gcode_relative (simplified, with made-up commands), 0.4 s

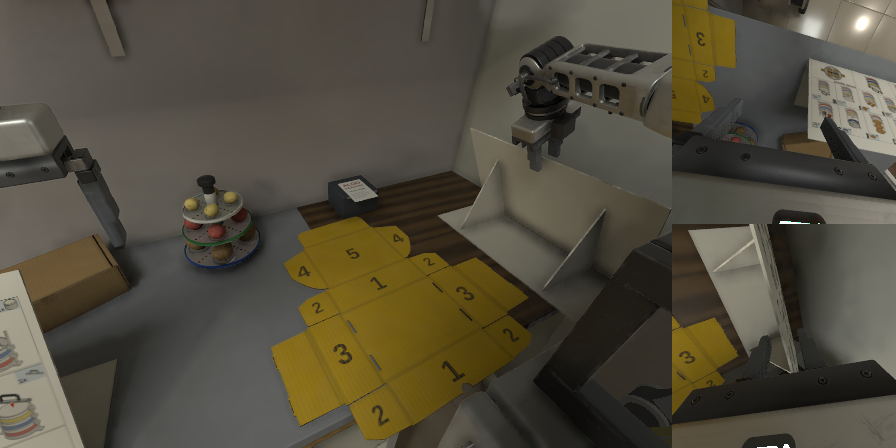R 465 -677 265, -1 -51 -86, -1 -86 51, 38. L 430 122 336, 2 0 -100, 0 100 0, 110. Base. Head -25 36. Camera 119 -37 520, 73 -34 -59, -42 -91 0

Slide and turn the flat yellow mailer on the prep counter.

T1 G91 G1 X17.1 Y58.5 Z30.7 A2.8 B-6.3 C2.3 S40.9
T2 G91 G1 X-9.0 Y-52.8 Z-60.7 A-0.1 B-3.4 C0.7 S103.1
